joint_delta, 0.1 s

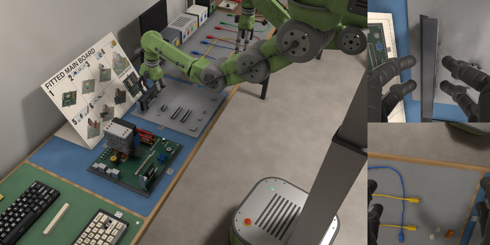R joints 6 -19 77 57 113 156 -3, 479 -237 159, 0 0 -100, -34 94 0, 126, tips 18 -74 147, 18 74 147, -18 74 147, -18 -74 147. L joints -1 42 -3 60 142 113 155, 670 195 64, 13 2 -99, -97 -20 -13, 32, tips 19 24 147, 18 -24 147, -18 -24 146, -18 24 147. Torso joints 748. Base. Camera -148 957 930, 46 -56 -69, -78 -63 -2

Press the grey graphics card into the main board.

L501499496497508486507501t500500500i500500500m500500500r500500500
